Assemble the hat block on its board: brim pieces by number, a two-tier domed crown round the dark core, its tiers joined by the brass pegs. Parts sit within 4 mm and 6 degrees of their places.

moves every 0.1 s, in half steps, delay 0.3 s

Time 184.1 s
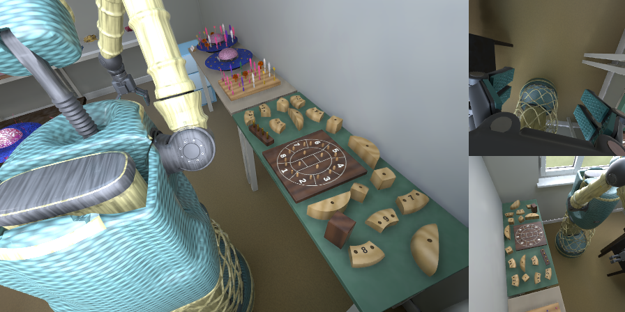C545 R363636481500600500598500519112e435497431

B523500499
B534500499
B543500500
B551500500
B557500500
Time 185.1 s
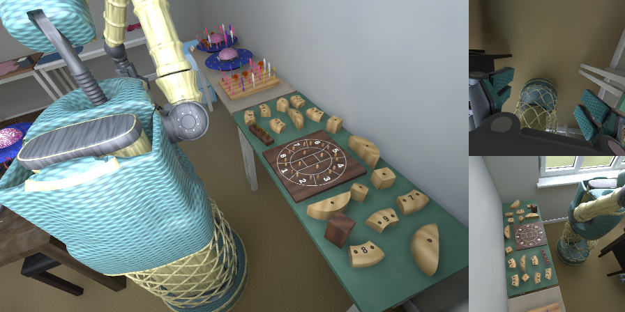C545 R354636518500600500598500520112e427497464

B553500500
B546500500
B537500500
B527500500
B515500500
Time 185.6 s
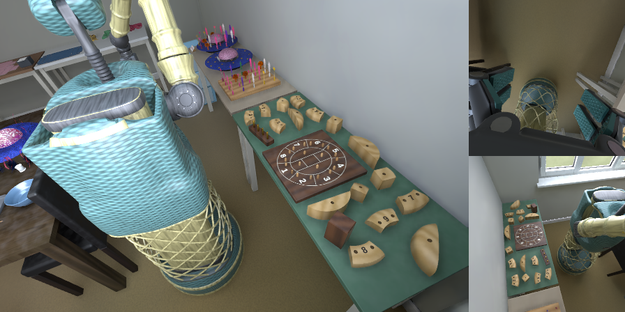C545 R348636547500600500598500520112e421497497

B505500499
B500500495
B499500488
B500500480
R502500502 B500500473
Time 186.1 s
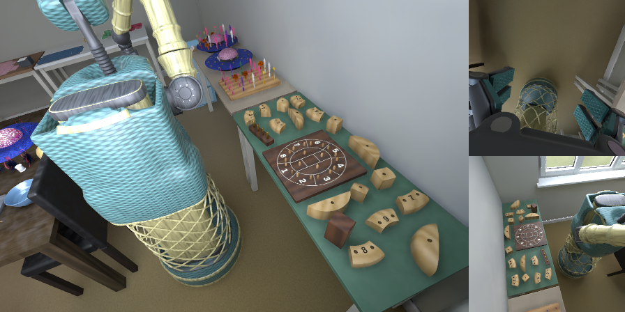C545 R346636559500600500598500519112e418497509

B499500466
B499500459
B500500453
R502500500 B500500448
B500500443
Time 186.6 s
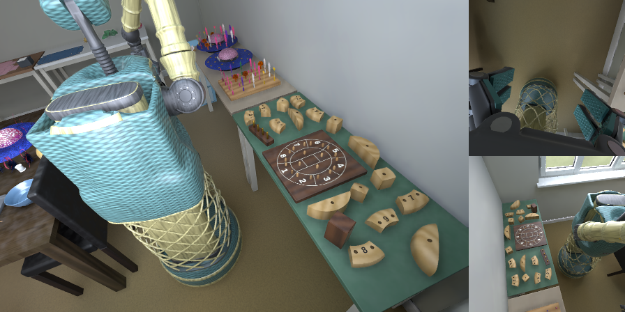C545 R360636562500600500600500510112e426497506

B500500437
R500500500 B500500432
B500500429
R500500500 B500500426
B500500423
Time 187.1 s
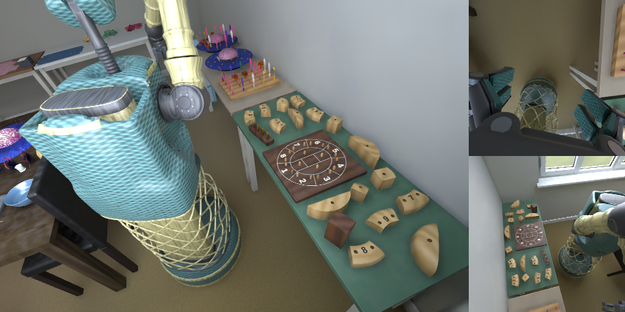C545 R393636565500600500599500488112e443496496

B500500420
B500500419
B500500418
B500500418
B500500418
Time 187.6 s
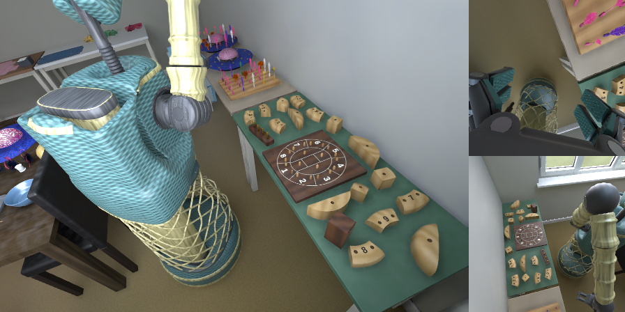C545 R435636557500600500591500459112e463497477

B500500419
B500500420
B500500423
B500500427
B500500430
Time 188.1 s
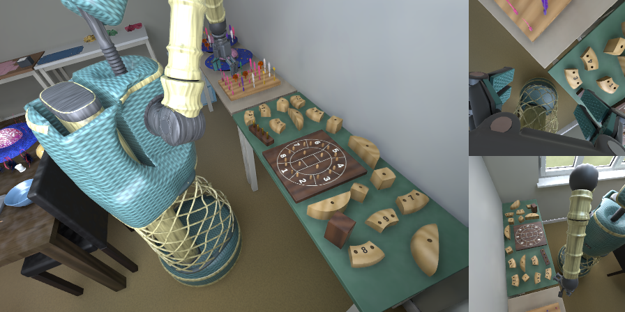C545 R476636536500600500574500433112e477497451

B500500433
B500500438
B500500444
B500500449
B500500455
